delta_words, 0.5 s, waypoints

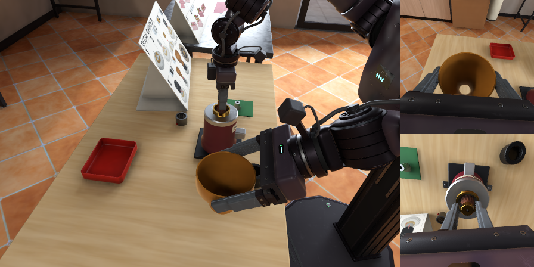R 72 464 661, 1 100 0, 2 0 -100, 31. L 46 358 294, -82 56 13, 15 0 99, 94. Base. Camera 641, 1 67 75, 100 -2 0

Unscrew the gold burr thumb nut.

R up 1 ccw 7 close 31 L right 0 close 6
